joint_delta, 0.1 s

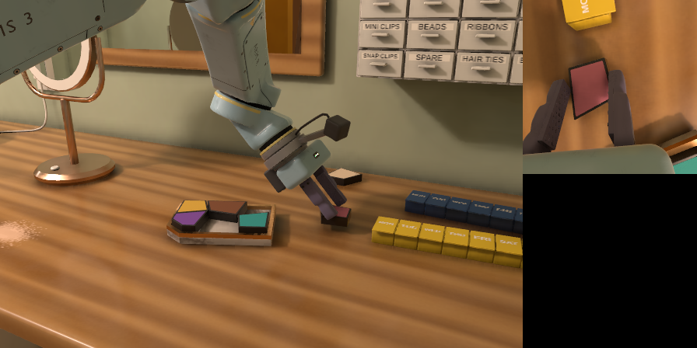R joints 21 62 34 80 -105 85 -74, 678 -150 37, 5 -65 -76, -100 -7 0, 38. Torso joints 495. Camera 100 -363 306, 82 46 -33, 48 -88 -2

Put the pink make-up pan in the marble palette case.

R512469510542491467488498
